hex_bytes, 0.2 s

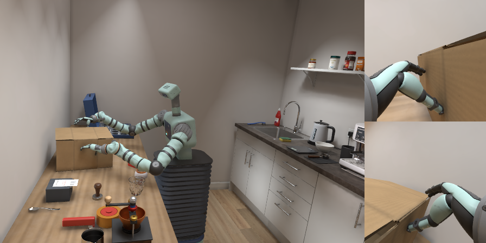R -698 523 1879, -14 65 -75, -71 -59 -38, 81, tips 15 -7 103, 18 89 104, 3 89 105. L -548 605 1610, -63 61 48, 78 47 42, 81, tips 12 10 103, 17 -87 105, 4 -90 105. Base. Camera 733, 2 21 98, 100 -9 0

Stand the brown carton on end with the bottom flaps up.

7B981C80A7CA84B9C30007F37F67EE8008008008008008008008008008008008000008108007FC800800800800800800800800800
